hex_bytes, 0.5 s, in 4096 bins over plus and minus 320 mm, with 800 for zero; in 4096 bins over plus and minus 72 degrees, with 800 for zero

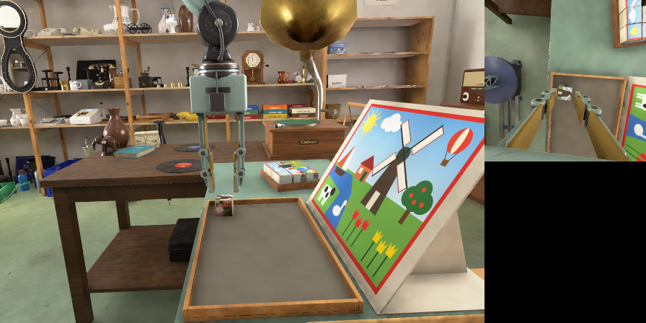R -50 218 711, 0 100 0, 100 0 -4, 47. Camera 307, -1 24 97, 100 3 0

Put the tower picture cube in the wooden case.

8017F387F7FF80280EB15
